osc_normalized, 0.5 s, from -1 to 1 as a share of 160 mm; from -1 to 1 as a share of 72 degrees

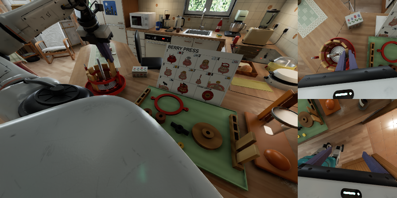R 330 -280 347, 0 0 -100, 0 -100 0, 128. L 227 649 239, 26 26 -93, 70 -71 0, 11. Base. Head 58 44. Camera 114 70 471, 38 61 -69, 85 -53 0

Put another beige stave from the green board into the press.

[0.000, 0.000, 0.000, 0.000, 0.000, 0.000, -1.00, -0.001, -0.003, -0.366, 0.000, 0.000, 0.000, 1.00, 0.000, 0.000, 0.000, 0.000, 0.000]
